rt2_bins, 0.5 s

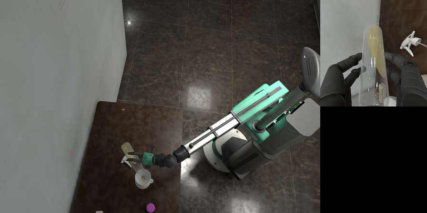R 277 922 234, 67 56 -49, -29 -42 -86, 45, tips 19 -31 146, 18 30 146, -18 26 146, -18 -27 146. Camera -42 1083 1667, 30 -31 -90, -62 -79 6

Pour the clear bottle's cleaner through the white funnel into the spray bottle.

0 126 129 133 113 108 131 193 128 129 128 128 127 129 128 127 128 128 130 128
